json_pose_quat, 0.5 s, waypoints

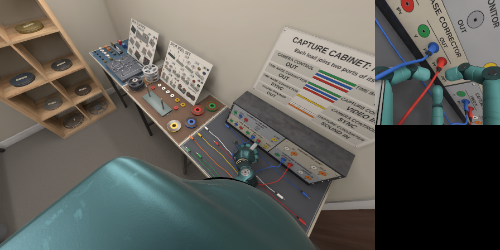R 561 -9 922, 96 -7 -27, 8 -87 49, 27, tips 0 -22 137, 19 11 136, -19 11 137. Base. Camera 81 48 1614, 40 37 -84, 68 -73 0
{"arm": {"position": [0.561, -0.009, 0.922], "rotation": [0.181, 0.775, 0.183, 0.577], "gripper": 0.027, "thumb": [0.000, -0.022, 0.137], "index": [0.019, 0.011, 0.136], "middle": [-0.019, 0.011, 0.137]}, "base": [0.000, 0.000, 0.000]}

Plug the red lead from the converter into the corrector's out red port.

{"arm": {"position": [0.543, 0.087, 0.948], "rotation": [0.234, 0.616, 0.451, 0.603], "gripper": 0.026, "index": [0.018, 0.011, 0.136], "middle": [-0.018, 0.011, 0.137]}}
